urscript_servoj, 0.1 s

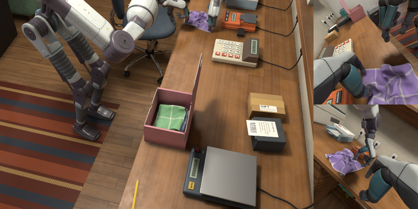R joints 73 0 -89 103 3 -86 74, 518 346 827, 19 8 -98, 90 39 21, 30, tips 21 23 153, 22 93 155, 9 54 93. L joints 106 64 -114 82 121 -48 -70, 664 466 777, -9 16 -98, -32 93 18, 30, tips 21 -23 153, 22 -93 155, 9 -54 93. Torso joints 476. Base. Camera 1004 -1024 1743, -28 60 -75, 91 42 0
servoj([1.2737, -0.0062, -1.5528, 1.7964, 0.0554, -1.5053, 1.2872]) # right
rq_move(191) # right
set_thumb([0.021, 0.023, 0.153]) # right
set_index([0.022, 0.093, 0.155]) # right
set_middle([0.009, 0.054, 0.093]) # right
servoj([1.8563, 1.1247, -1.9865, 1.4347, 2.1079, -0.8413, -1.2151]) # left
rq_move(190) # left
set_thumb([0.021, -0.023, 0.153]) # left
set_index([0.022, -0.093, 0.155]) # left
set_middle([0.009, -0.054, 0.093]) # left
set_torso([0.476])
set_base([0.000, 0.000, 0.0000])

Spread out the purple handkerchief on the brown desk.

servoj([1.2743, -0.0069, -1.5524, 1.7944, 0.0561, -1.5048, 1.2865]) # right
rq_move(190) # right
set_thumb([0.021, 0.024, 0.153]) # right
servoj([1.7951, 1.1405, -1.9302, 1.4008, 2.2113, -0.8388, -1.3312]) # left
rq_move(186) # left
set_index([0.021, -0.097, 0.155]) # left
